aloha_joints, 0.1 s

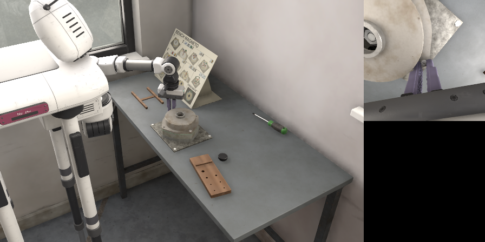R joints -77 96 79 122 79 96 86, 626 106 71, 0 0 -100, -73 68 0, 9. Torso joints 577. Base. Camera -118 -1211 1065, 42 70 -57, 85 -52 0
[-1.345, 1.679, 1.387, 2.135, 1.381, 1.668, 1.509, 0.08, 0.577, 0.000, 0.000, 0.000]

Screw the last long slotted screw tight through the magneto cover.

[-1.359, 1.714, 1.401, 2.140, 1.360, 1.635, 1.102, 0.22, 0.577, 0.000, 0.000, 0.000]
